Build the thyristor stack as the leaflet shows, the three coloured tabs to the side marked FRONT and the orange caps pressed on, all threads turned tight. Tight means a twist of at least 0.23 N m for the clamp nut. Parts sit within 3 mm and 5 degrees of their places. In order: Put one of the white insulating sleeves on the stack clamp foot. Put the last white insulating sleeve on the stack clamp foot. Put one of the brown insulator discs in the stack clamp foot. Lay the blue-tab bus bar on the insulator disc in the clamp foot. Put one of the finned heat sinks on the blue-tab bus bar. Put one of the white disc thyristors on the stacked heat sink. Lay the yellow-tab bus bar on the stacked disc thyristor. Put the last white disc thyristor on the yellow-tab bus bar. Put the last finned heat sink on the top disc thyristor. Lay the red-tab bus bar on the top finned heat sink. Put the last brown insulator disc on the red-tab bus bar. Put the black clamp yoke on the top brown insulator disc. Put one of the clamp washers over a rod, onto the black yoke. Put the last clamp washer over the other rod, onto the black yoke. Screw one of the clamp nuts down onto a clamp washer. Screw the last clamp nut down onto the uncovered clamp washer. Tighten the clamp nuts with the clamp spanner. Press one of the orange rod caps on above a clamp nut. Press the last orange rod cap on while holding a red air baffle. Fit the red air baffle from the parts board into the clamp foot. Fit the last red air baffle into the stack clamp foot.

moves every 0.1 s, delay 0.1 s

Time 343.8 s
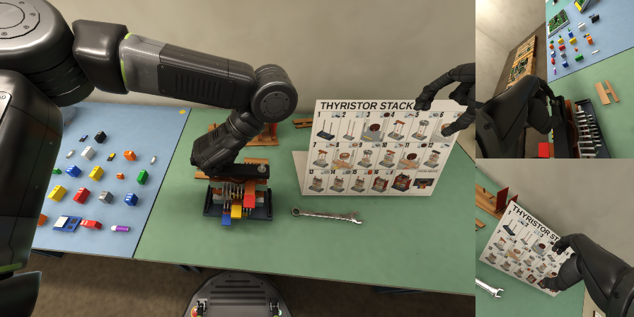C552 R603559322500600500500500600062t515508624i523585625m506585626r490541566l479539559e639544237 L489587311500600500599500513004t518467606i518440608m507456564r490459557l478459552e441522306 E500548

Lt500502500i500499500r500500501
Lt500502500i500498500
Lt500503501i500497500
Lt499504499i499497499
Lt499503499
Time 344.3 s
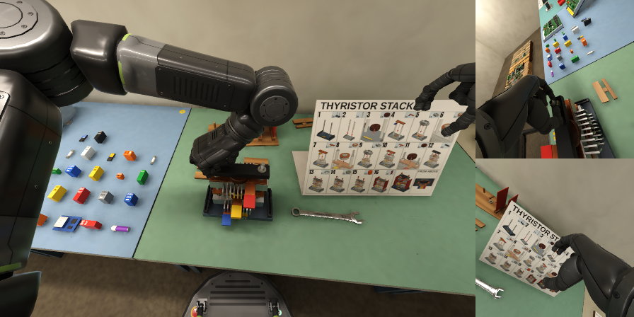C552 R603559322500600500500500600062t515508624i523585625m506585626r490541566l479539559e639544237 L489587311500600500600500510009t518470607i518437608m507456566r491460558l478460553e441522306 E500548

Lt500500499i500498500m500500504r500500502l501500503
Lt500499500m500500506r500499505
Lm500500506
Lm500500505r500500504l500500502e501503501
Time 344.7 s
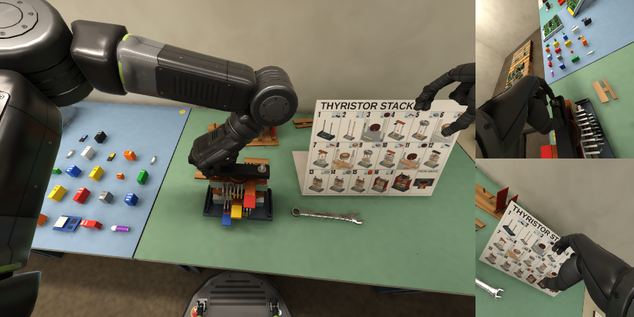C552 R604559322500600500500500600062t515508624i523585625m506585626r490541566l479539559e639544237 L489587311500600500599500510012t517472606i518435608m507456569r491460560l479460555e441522306 E500548

Lr500501503
Lr499500502l500500502
Lr499500502
Ll500500502
Lr500500501
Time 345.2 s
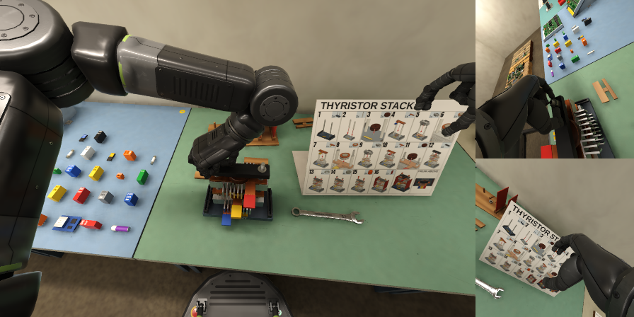C552 R604559322500600500500500600062t515508624i523585625m506585626r490541566l479539559e639544237 L489587311500600500599500510011t517472606i518434608m507456574r490460566l479460558e441522306 E500548

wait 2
L499500499500493500500l500501501e504496499
L499500499500483500500e507490497
L500499499500466500500
L500499500500453500500l501500500e497501500
